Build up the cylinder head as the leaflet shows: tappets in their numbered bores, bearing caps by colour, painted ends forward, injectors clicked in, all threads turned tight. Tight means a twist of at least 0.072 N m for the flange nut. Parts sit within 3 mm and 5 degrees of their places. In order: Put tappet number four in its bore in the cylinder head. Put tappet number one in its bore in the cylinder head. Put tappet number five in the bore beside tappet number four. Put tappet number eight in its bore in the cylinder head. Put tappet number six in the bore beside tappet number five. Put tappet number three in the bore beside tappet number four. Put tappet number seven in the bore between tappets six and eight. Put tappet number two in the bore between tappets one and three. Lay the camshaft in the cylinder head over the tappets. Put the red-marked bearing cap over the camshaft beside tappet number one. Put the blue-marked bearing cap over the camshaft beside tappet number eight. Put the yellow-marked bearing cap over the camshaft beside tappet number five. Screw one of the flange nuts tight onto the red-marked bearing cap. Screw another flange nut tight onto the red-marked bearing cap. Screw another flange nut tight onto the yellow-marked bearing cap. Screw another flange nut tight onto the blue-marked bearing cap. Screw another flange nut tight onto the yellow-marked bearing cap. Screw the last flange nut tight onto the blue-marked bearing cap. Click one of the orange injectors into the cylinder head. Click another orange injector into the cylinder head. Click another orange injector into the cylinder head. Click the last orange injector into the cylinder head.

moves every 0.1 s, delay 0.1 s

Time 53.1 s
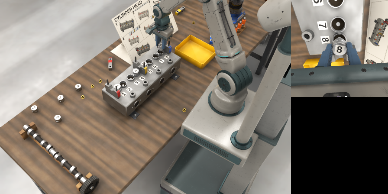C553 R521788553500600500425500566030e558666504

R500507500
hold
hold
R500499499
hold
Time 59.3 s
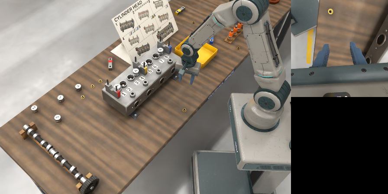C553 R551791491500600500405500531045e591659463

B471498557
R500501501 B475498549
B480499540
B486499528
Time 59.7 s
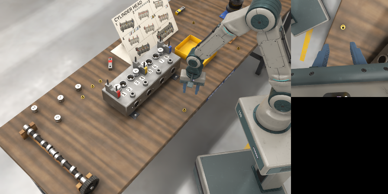C553 R554791478500600500402500518045e597659457

B492499516
R499500501
R500500501 B505499502
B514499501
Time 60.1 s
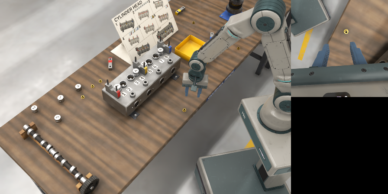C553 R556791475500600500401500514045e600659454

B523500503
B531500505
B539500506
B547500505
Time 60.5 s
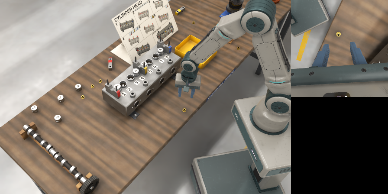C553 R546791473500600500401500514045e592659453

B553500505
B558500504
B563500504
B567501504
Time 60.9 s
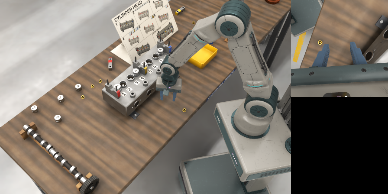C553 R523791468500600500401500514045e571659448

B570501504
B572501503
B573501502
B573501502
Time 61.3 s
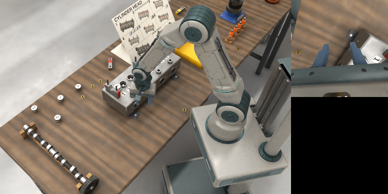C553 R494791461500600500401500513045e542659442

B571501501
B568500500
B564500500
B560500500
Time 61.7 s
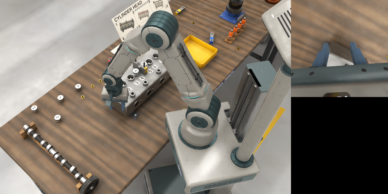C553 R461791454500600500401500512045e506659434

B555500501
B549500501
B542500501
B534500501
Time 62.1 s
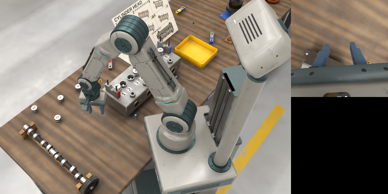C553 R440791449500600500401500512045e485659429

B525500500
B517500500
B508500500
hold
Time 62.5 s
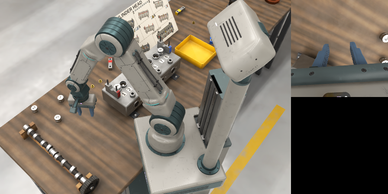C553 R432791447500600500401500512045e477659428

hold
hold
hold
hold
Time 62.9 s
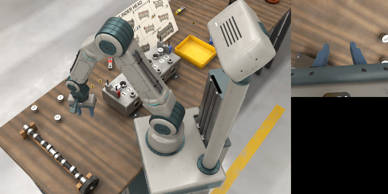C553 R433791447500600500401500512045e477659428

hold
R499499502500501500500
R497499507500502500500
R492502520500504500500
R487506533500505500500
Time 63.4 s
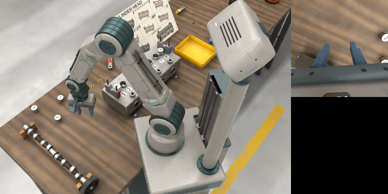C553 R432791449500600500401500514045e476660429

R482510542500506500500
R481512545500506500500
R481514545500506500500
R481514546500506500500
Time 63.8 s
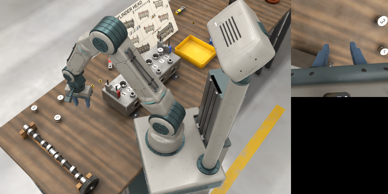C553 R425795467500600500403500522045e469668440

R481515546500506500500
R481516546500506501500
R481516545501506501500
R481516545501506500500
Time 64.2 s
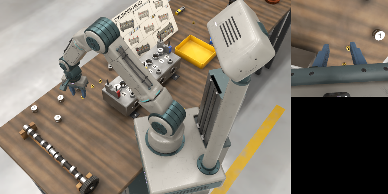C553 R418801484500600499405501530045e464676449

R481517544500506500500
R482518542500506501500
R486517534500505501500e488529516
R490514524501504500500e490523510
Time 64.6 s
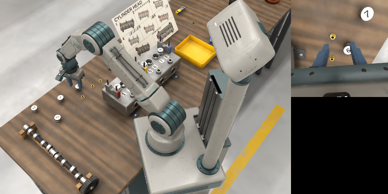C553 R411808503500600499407501538045e459690460

R494510512501503500500e494515506
R498507505
hold
hold
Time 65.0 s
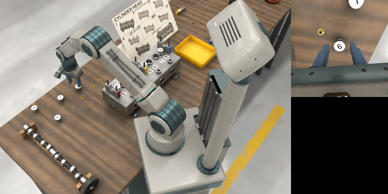C553 R408813510500600500409500542045e456697463

hold
hold
R502501503
R504503507
R505509509
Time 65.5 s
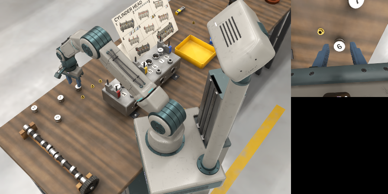C553 R408813510500600500409500542045e456697463

R504516507
R502520504
R501520501
R501516500
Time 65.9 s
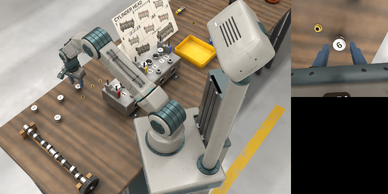C553 R410820513500600500409500542045e455703467

R500510500
hold
hold
R500499500500500500475
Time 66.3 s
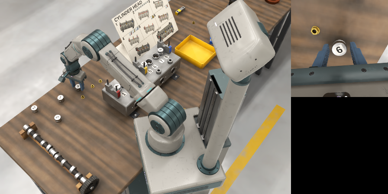C553 R410824513500600500409500542045e455705467

hold
R500500500
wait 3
R500493500
R501483500
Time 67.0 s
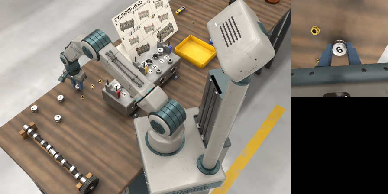C553 R410824513500600500409500542031e455704467

R504467503500501500500
R509456506500502500500
R517451512500502500500
R525454517500502500500
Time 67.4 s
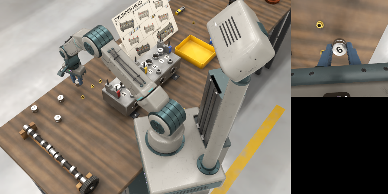C553 R412809515500600500410500544031e461693465

R532459522500503500500
R537465525499504500500
R540470527499504500500e523482504
R543475526500503500500e522484504
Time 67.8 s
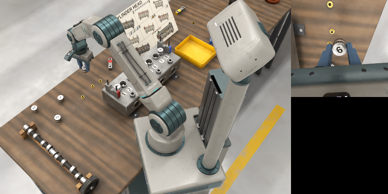C553 R424794522500600500412500547031e469685466

R545479523500503500500e524485505
R549482522500503499500e526487506
R551484520500504499500
R552487516500504500500
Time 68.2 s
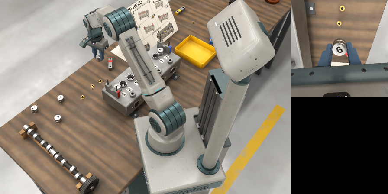C553 R446784534500600500414500552031e482677468

R554490512500504500500
R555493509500504500500
R556495505500504500500
R556497501500504500500
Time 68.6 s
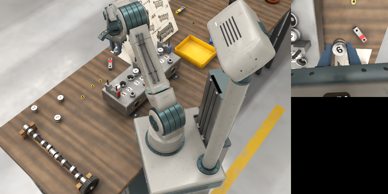C553 R469780538500600500418500557031e494672469

R557499498500503500500
R556502496500503499500
R554506494500504499500
R549510493500505500500
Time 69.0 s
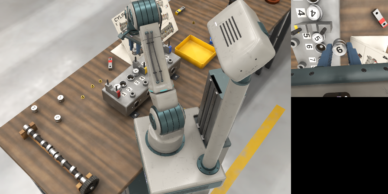C553 R490780538500600500420500560031e502668468

R532515495
R514519498
R502518500
R499513500
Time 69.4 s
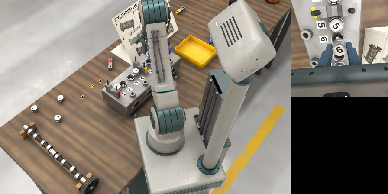C553 R505786536500600500423500564031e508669470

R500507499500501500500
hold
hold
hold
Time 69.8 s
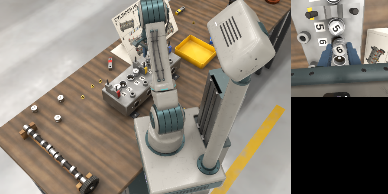C553 R505790535500600500424500565031e507670472

R501499500
R502500499
R503500499
R502500499
R500501500
